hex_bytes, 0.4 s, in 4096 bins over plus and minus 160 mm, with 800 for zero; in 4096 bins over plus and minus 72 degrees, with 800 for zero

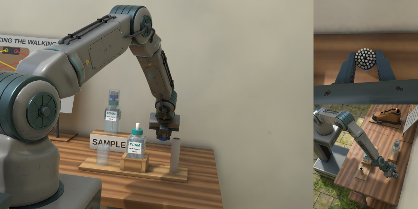R 54 341 1263, 3 74 67, 100 0 -4, 31. Base. Camera 396, 1 17 99, 100 -8 0

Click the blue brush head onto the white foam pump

87576C5686E2805940FFF800800800
